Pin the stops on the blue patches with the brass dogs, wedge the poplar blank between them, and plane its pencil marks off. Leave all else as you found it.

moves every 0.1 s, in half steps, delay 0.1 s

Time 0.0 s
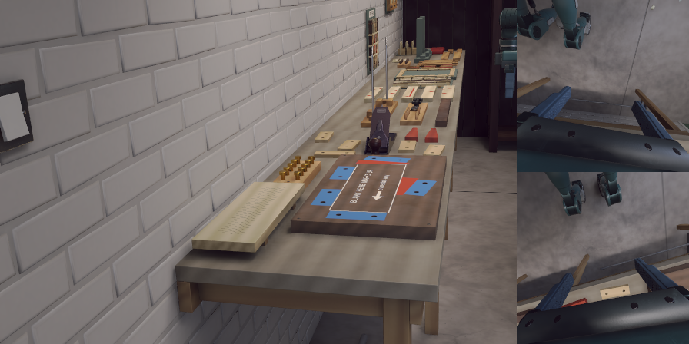C516 R680579726499600500461500408110e728537783 L675587628500600500461500408110e723542572

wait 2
L497502500503502500500
L492502499506504498500
L486506498509506499500
L480508497513508498500
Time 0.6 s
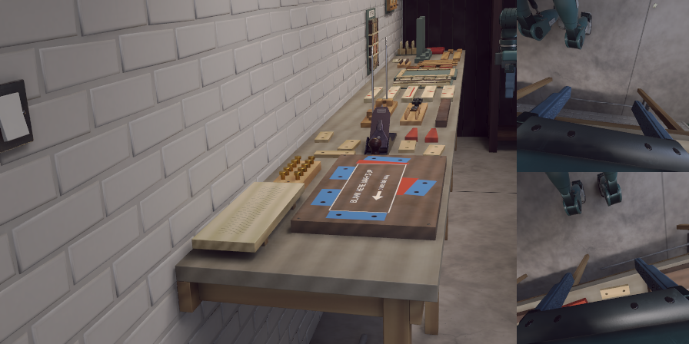C516 R680579726499600500461500408110e728537783 L674588628500600504458503409110e722544571

L476510497517512500500e493538490
L470516499519516499500e487546489
L464520501522518499500e483548493
L461524503524522500500e479554495
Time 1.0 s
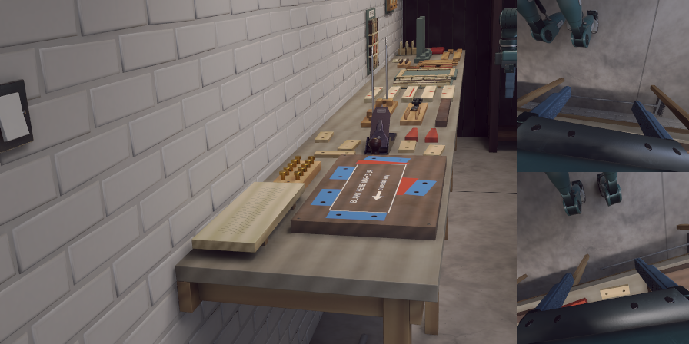C516 R680579726499600500461500408110e728537783 L667591628502598517449516416110e720553569

L457528508526526502500e473554500
L453532514524530503500e465554505
L449534521522534504500e456552511
L446538531522538507500
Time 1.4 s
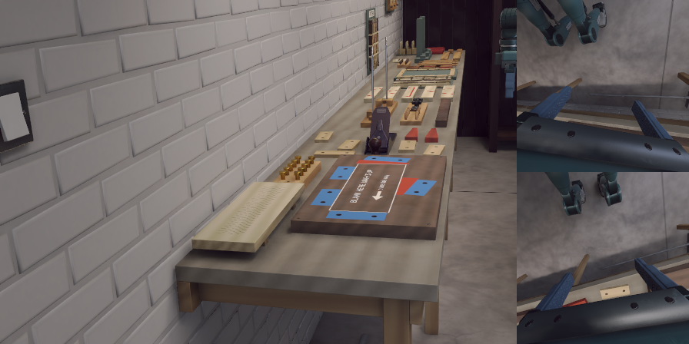C516 R680579726499600500461500408110e728537783 L658598631507594534432529433110e713565570

L443538538521540509500e444546525
Re500496500 L445538544517542510500e442534532
L444536549514546512500e436524538
L439530556510552517500e430514547
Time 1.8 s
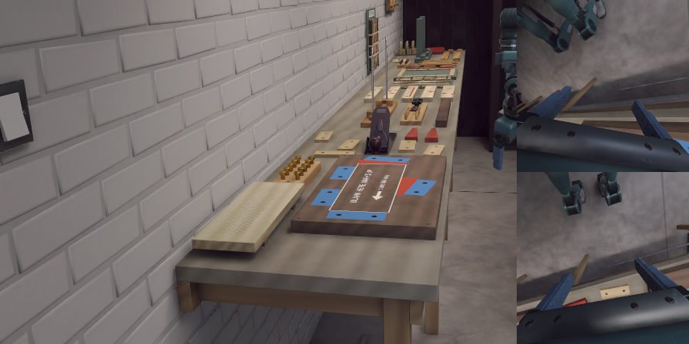C516 R680579726499600500461500408110e728536783 L644606641513589543411530465110e701573576

L440528557505552518500e429502552
L445520551501548522500e438490551
L445512546496546522500e442480553
Re502498499 L446506538491544521500e448468554
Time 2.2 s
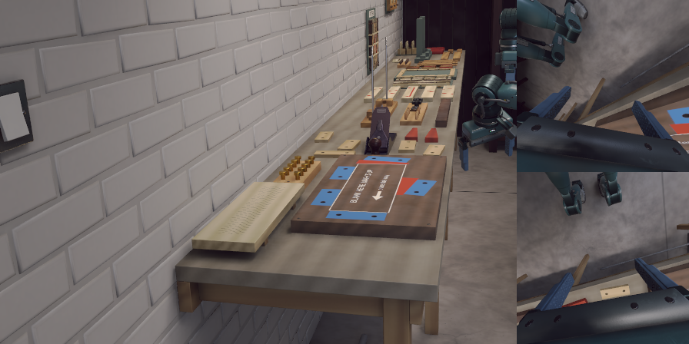C516 R680579726499600500461500408110e728536783 L634609650515591539402518495110e687571588

Re503500500 L447500525487542519500e455462554
L452494512483536517500e464460550
L454488501480530517500e469454549
L457482494477526516500e478454542
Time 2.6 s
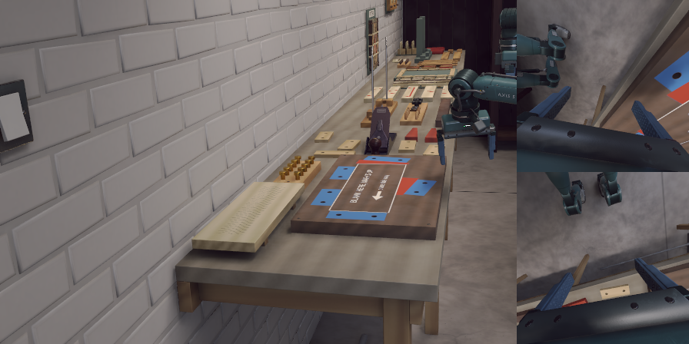C516 R680579726499600500461500408110e729536782 L623608653512596524402507520110e679563599

L459476490479524515500e483458539
L462472488480520514500e488456535
L467472484482516513500e492460530
L472470485483512510500e497468524
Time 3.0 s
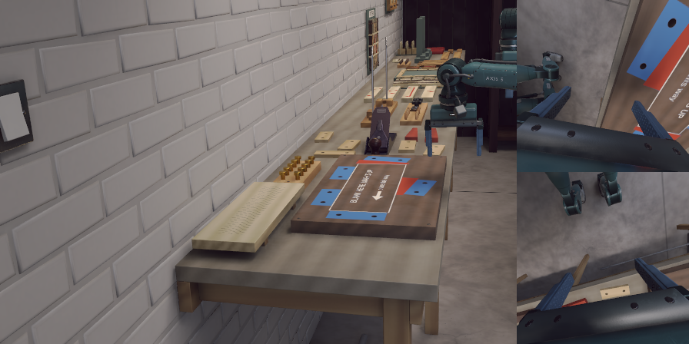C516 R680579726500600500461500408110e729536782 L615602650503600506406501535110e676554606

L480474485486510508500e497474520
L485480489490508507500e499480513
L491490494e500488507
L496496498
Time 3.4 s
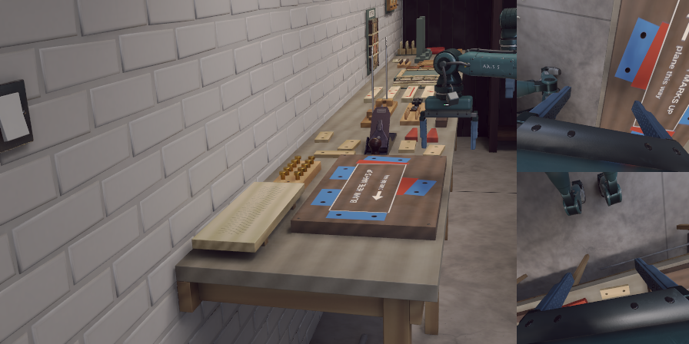C516 R680579726500600500461500408110e729536782 L612598648500600500408500540110e676549609

hold
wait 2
B504502500
B511505501
B520508503
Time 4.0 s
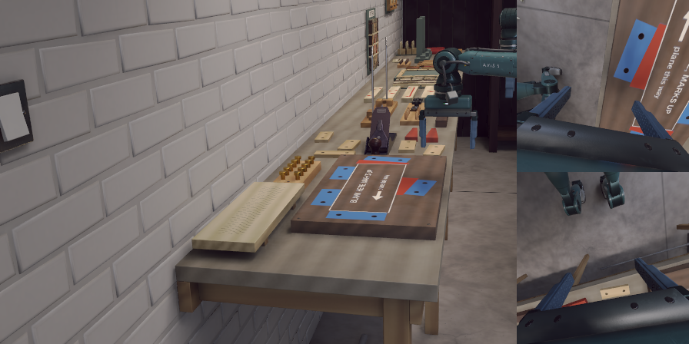C516 R679579726499600500461500408110e726536782 L611598648500600500408500539110e674549609

B528512504
B536515505
B544518505
B550521506
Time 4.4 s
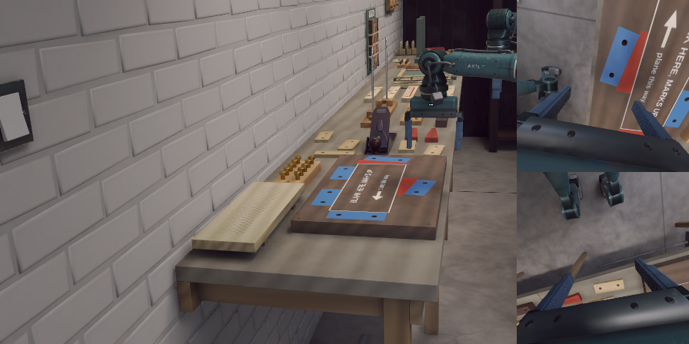C516 R665579725499600500463500407110e710536782 L598598646500600500408500538110e660549608

B556524507
B560526508
B563527508
B565528508
